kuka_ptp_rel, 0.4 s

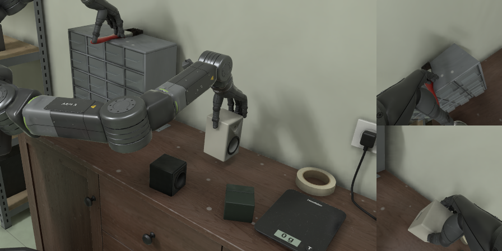R joints -47 103 68 78 95 -65 1, 542 -543 157, -1 0 -100, 100 0 -1, 74, tips 17 6 125, 21 95 126, 4 94 125, -13 93 122, -28 93 108. L joints 133 0 -80 75 83 -98 74, 496 -96 326, 0 0 -100, -100 0 0, 96, tips 15 12 123, 21 -106 124, 4 -106 125, -13 -107 122, -28 -104 102. Torso joints 177. Camera -362 -1068 664, 72 52 -46, 61 -79 6

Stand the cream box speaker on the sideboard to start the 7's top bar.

R: PTP_REL {A1 -0.88, A2 2.54, A3 0.45, A4 13.64, A5 -6.94, A6 0.53, A7 17.84}
R: GRIP(58.9)
L: PTP_REL {A1 0.10, A2 -0.14, A3 0.03, A4 -0.22, A5 0.01, A6 -0.05, A7 -0.09}
